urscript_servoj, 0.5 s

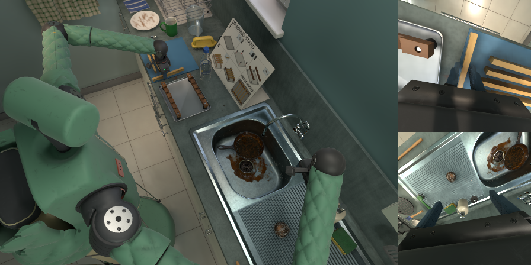R joints 66 63 -47 113 88 -114 67, 683 -410 1221, 0 0 -100, 36 93 0, 110. L joints 24 81 -42 114 75 -77 27, 584 557 898, 0 0 -100, 6 100 0, 23. Torso joints 771. Base. Camera 215 -485 2140, 25 42 -87, 86 -50 0
servoj([1.1463, 1.0976, -0.8133, 1.9728, 1.5336, -1.9821, 1.1628]) # right
rq_move(0) # right
servoj([0.4140, 1.4081, -0.7299, 1.9836, 1.3033, -1.3450, 0.4680]) # left
rq_move(201) # left
set_torso([0.771])
set_base([0.000, 0.000, 0.0000])

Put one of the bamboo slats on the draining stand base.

servoj([0.4129, 1.4098, -0.7300, 1.9866, 1.2969, -1.3409, 0.4715]) # left
rq_move(254) # left
set_base([0.000, 0.000, -0.0004])
